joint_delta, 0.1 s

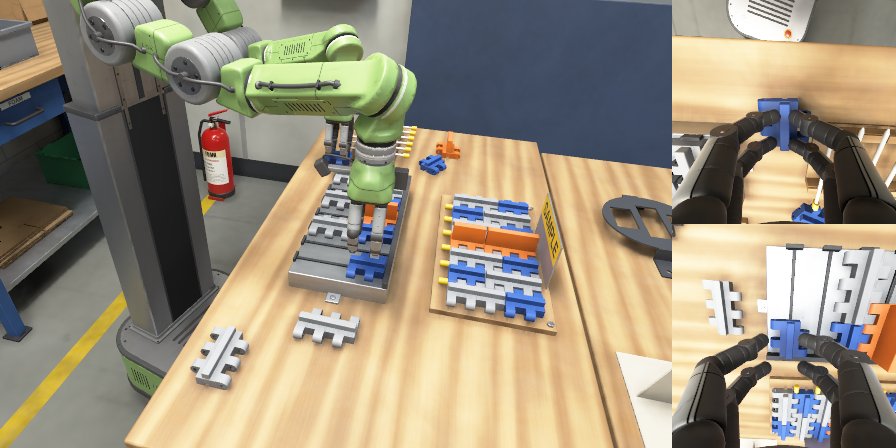R joints -1 29 36 36 134 127 27, 638 -192 962, -1 -2 -100, -32 95 -1, 32, tips 19 -24 146, 18 24 147, -18 24 146, -18 -24 146. L joints -3 -34 57 84 129 136 58, 391 180 899, 0 0 -100, -27 96 0, 8, tips 19 12 146, 18 -12 145, -18 -16 147, -18 13 145. Torso joints 789. Base. Camera 877 -775 1434, -37 73 -58, 88 47 3

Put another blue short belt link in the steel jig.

R543438585488487522308501t500500500i500500500m500500500r500499500 L489505537515411617422492t500491496i500512495m500519492r500487495 T503 B500500500
